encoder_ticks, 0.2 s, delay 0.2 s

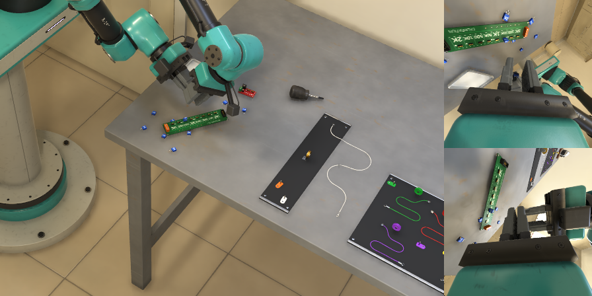R joints -22 55 117 -137 61 42, 669 48 94, 87 -13 -47, 49 29 82, 4. L joints -16 66 53 7 89 -19, 700 19 99, -49 -29 -82, -47 -71 53, 19. Camera 1380 -1098 1416, -30 58 -75, 84 53 7
1794,2676,3379,486,2739,2521,4,1871,2802,2656,2130,3058,1834,19

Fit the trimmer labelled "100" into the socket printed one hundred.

1747,2658,3388,676,2708,2438,0,1874,2829,2598,2118,3080,1756,19
